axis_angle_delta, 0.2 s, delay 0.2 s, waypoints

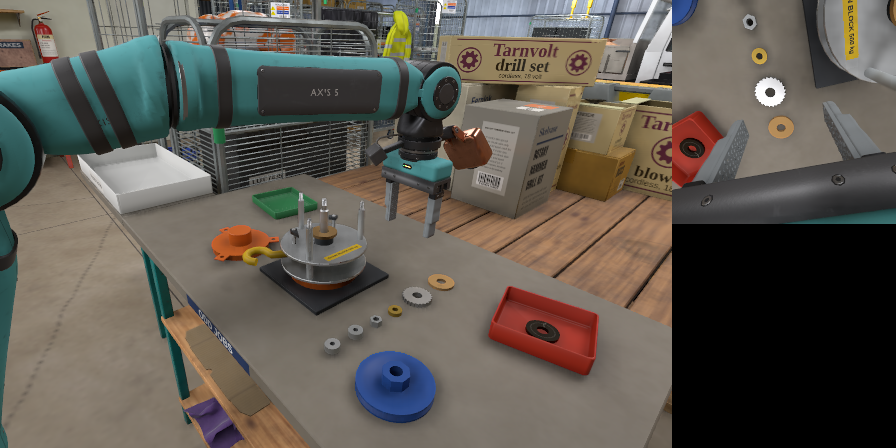R 782 -148 160, 0 1 -100, 2 100 1, 76. Base. Camera 260 -521 454, 61 66 -43, 74 -67 2

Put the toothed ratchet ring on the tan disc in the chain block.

position: 1.6 -2.8 -8.0; rotation: -0.69 -0.72 0.07 0.4
base: 0.0 0.0 0.0
